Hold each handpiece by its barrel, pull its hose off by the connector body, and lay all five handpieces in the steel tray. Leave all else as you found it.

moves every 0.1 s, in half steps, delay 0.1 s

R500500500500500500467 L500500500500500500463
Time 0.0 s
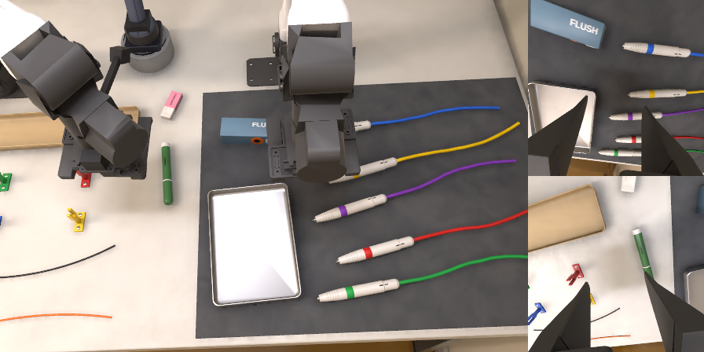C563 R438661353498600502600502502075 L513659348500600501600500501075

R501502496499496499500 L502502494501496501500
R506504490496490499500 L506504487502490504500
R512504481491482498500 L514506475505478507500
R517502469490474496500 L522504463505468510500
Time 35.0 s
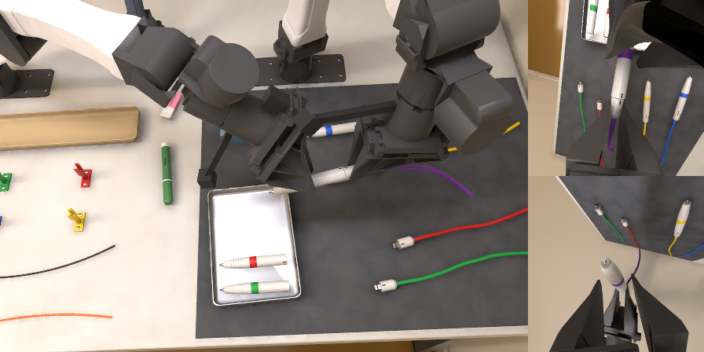C563 R514639324586544473503548587042 L527639325487597480497520598015

hold
R503512500500498503460
R503512500500498503460
R504512504500500503467
R503510503500500503500
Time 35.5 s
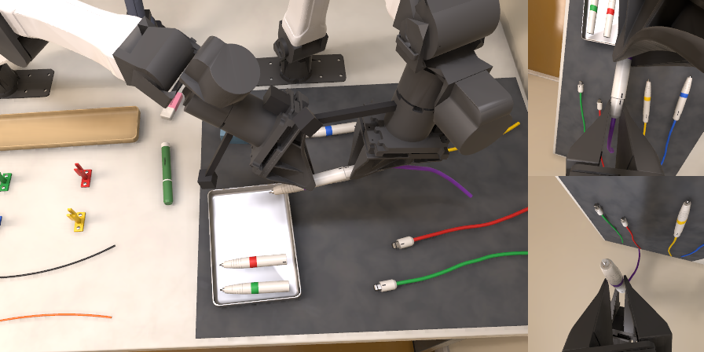C563 R514639324586544473502548587017 L527639325488597480497520598015

R497516497500502506500 L500486500497500497500
R485532490503506511500 L511486499495498490500
R469552483504510520500 L528488495495496485500
R450576475509516529500 L545490492493492478500
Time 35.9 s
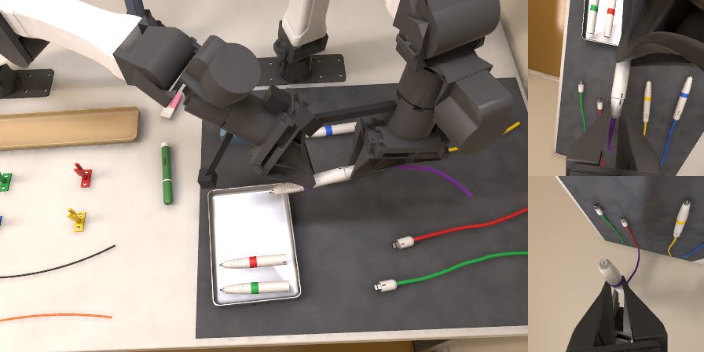C563 R514639324585545473503549587017 L527639325488597480497520598015

R427600462511522539500 L562490488491490471500
R402620453514528550500 L583488485489486461500
R381638445516532560500 L600486484489482455500
R366652440518536564500 L614484483487480451500
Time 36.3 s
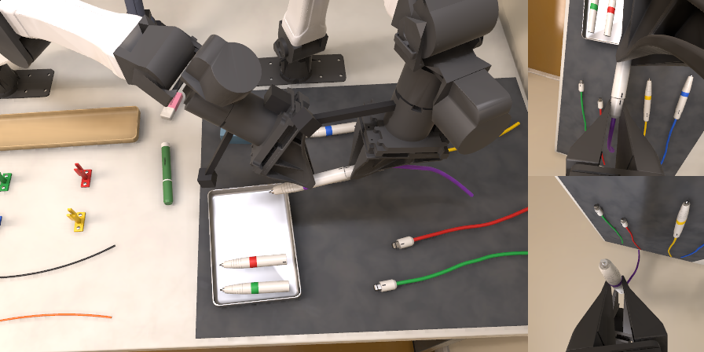C563 R513640323584546472503548588017 L528639325491597480497520598015

R354658435518540570500 L622482483486478447500
R342666434520542574500 L631480482485476444500
R345660437520538571500 L620476486486478450500
R400606465511524545500 L560478492491490471500
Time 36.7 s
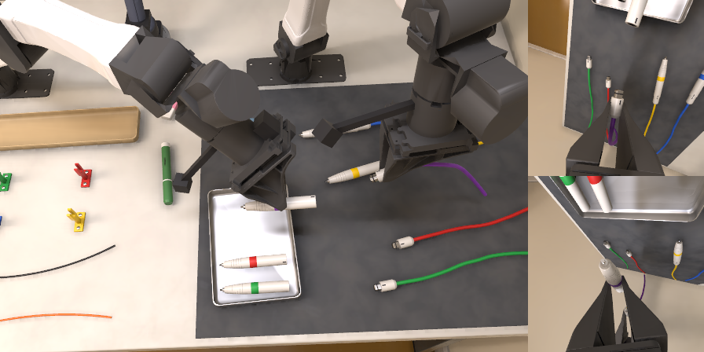C563 R500653317568565465504544590017 L542639323510597476492524597015

R456556496506510524500 L524484494496496483500
hold
hold
hold
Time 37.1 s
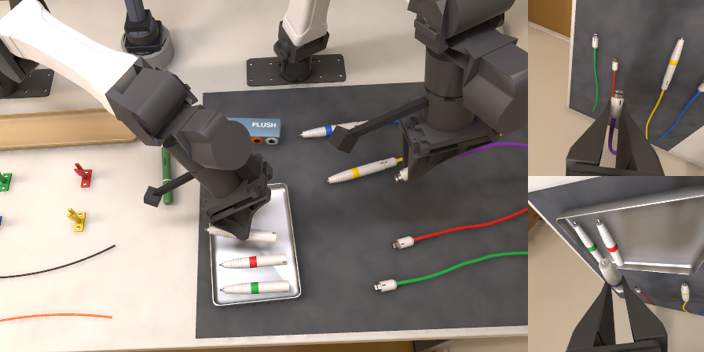C563 R490663314555575464505540591017 L546638323519595476492525596015

hold
hold
hold
hold
